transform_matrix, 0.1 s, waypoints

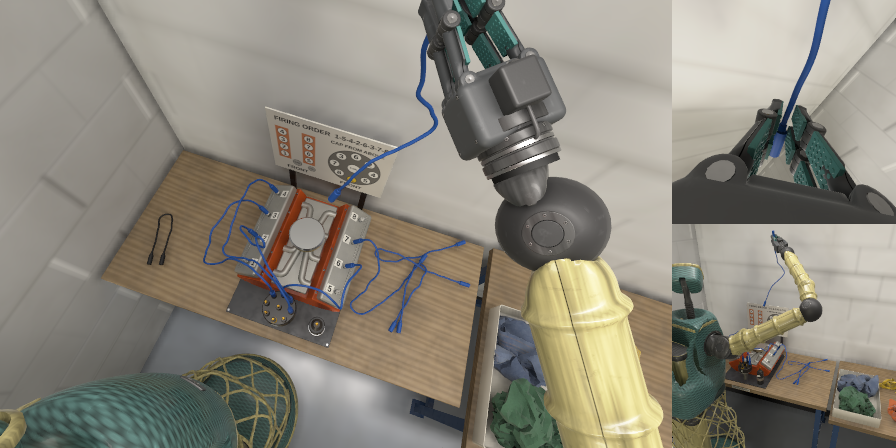R 689 -181 1108, 60 75 29, -73 66 -19, 15. Base. Camera 349 -223 1303, 38 14 -91, 46 -88 6
matrix: 0.330 -0.730 0.598 0.689 0.103 0.658 0.746 -0.181 -0.938 -0.185 0.292 1.108; gripper: 0.015
base: 0.000 0.000 0.000

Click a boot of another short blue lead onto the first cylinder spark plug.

matrix: 0.252 -0.732 0.633 0.695 0.223 0.681 0.698 -0.183 -0.942 -0.034 0.335 1.119; gripper: 0.000
base: 0.000 0.000 -0.001
